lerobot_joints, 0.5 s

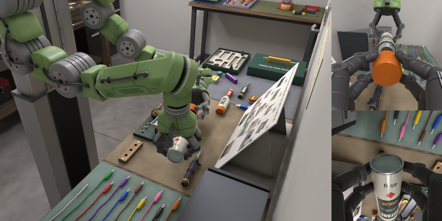R joints 0 0 70 41 130 151 -73, 537 -148 1040, -5 20 -98, -97 -26 0, 36, tips 18 -25 146, 18 27 145, -18 28 146, -18 -26 146. L joints 14 -24 62 39 126 -109 21, 486 41 1032, 26 -97 2, -97 -26 0, 23, tips 19 19 147, 18 -20 146, -18 -20 146, -18 21 146. Torso joints 815. Base. Camera 791 -670 1551, -41 72 -56, 87 49 1
{"right_j1.pos": 0.1, "right_j2.pos": 0.1, "right_j3.pos": 70.1, "right_j4.pos": 41.0, "right_j5.pos": 130.3, "right_j6.pos": 150.6, "right_j7.pos": -72.6, "right_grip.pos": 28, "right_thumb_x.pos": 17.9, "right_thumb_y.pos": -25.0, "right_thumb_z.pos": 145.6, "right_index_x.pos": 18.4, "right_index_y.pos": 26.9, "right_index_z.pos": 145.4, "right_middle_x.pos": -18.4, "right_middle_y.pos": 27.7, "right_middle_z.pos": 145.6, "right_ring_x.pos": -18.4, "right_ring_y.pos": -26.1, "right_ring_z.pos": 145.6, "left_j1.pos": 14.1, "left_j2.pos": -24.4, "left_j3.pos": 61.7, "left_j4.pos": 38.9, "left_j5.pos": 126.4, "left_j6.pos": -108.7, "left_j7.pos": 20.8, "left_grip.pos": 18, "left_thumb_x.pos": 19.1, "left_thumb_y.pos": 18.9, "left_thumb_z.pos": 146.7, "left_index_x.pos": 18.4, "left_index_y.pos": -20.2, "left_index_z.pos": 146.2, "left_middle_x.pos": -18.4, "left_middle_y.pos": -20.0, "left_middle_z.pos": 146.3, "left_ring_x.pos": -18.4, "left_ring_y.pos": 20.7, "left_ring_z.pos": 146.2, "t1.pos": 814.8, "forward.pos": 0.0, "left.pos": 0.0, "turn_left.pos": 0.0}

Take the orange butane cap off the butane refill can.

{"right_j1.pos": -0.9, "right_j2.pos": -0.1, "right_j3.pos": 72.6, "right_j4.pos": 39.2, "right_j5.pos": 127.3, "right_j6.pos": 150.8, "right_j7.pos": -74.9, "right_grip.pos": 17, "right_thumb_x.pos": 18.0, "right_thumb_y.pos": 12.7, "right_thumb_z.pos": 125.8, "right_index_x.pos": 18.4, "right_index_y.pos": -25.0, "right_index_z.pos": 111.6, "right_middle_x.pos": -18.4, "right_middle_y.pos": -25.9, "right_middle_z.pos": 112.2, "right_ring_x.pos": -18.4, "right_ring_y.pos": 25.8, "right_ring_z.pos": 113.6, "left_j1.pos": 14.5, "left_j2.pos": -24.2, "left_j3.pos": 61.6, "left_j4.pos": 38.8, "left_j5.pos": 126.6, "left_j6.pos": -109.3, "left_j7.pos": 21.1, "left_grip.pos": 6, "left_thumb_x.pos": 18.3, "left_thumb_y.pos": 6.4, "left_thumb_z.pos": 142.4, "left_index_x.pos": 18.4, "left_index_y.pos": -3.1, "left_index_z.pos": 140.1, "left_middle_x.pos": -18.4, "left_middle_y.pos": -2.9, "left_middle_z.pos": 140.2, "left_ring_x.pos": -18.4, "left_ring_y.pos": 4.1, "left_ring_z.pos": 140.1, "t1.pos": 814.9, "forward.pos": 0.0, "left.pos": -0.2, "turn_left.pos": 0.0}
